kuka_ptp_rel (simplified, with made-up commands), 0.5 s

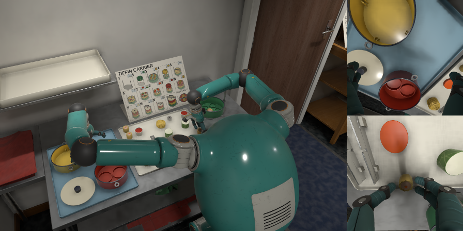R joints 105 38 -78 111 -93 97 -85, 392 -43 841, -1 -20 -98, 100 1 -1, 39, tips 0 -29 145, 12 28 146, -12 28 146. L joints 100 109 -87 96 -74 78 -50, 430 530 909, 1 -1 -100, 54 -84 1, 126, tips 0 95 131, 12 -95 133, -12 -95 134. Torso joints 410. Base. Camera -516 522 1844, 69 -31 -65, -42 -91 -1

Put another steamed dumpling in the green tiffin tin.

R: PTP_REL {A1 -0.35, A2 -0.01, A3 -0.19, A4 0.03, A5 -0.49, A6 -0.37, A7 -0.27}
R: GRIP(25.9)
R: SET_thumb({thumb_x 0.0, thumb_y 6.5, thumb_z 0.6})
R: SET_index({index_x 0.0, index_y -5.6, index_z 0.4})
R: SET_middle({middle_x 0.0, middle_y -5.8, middle_z 0.6})
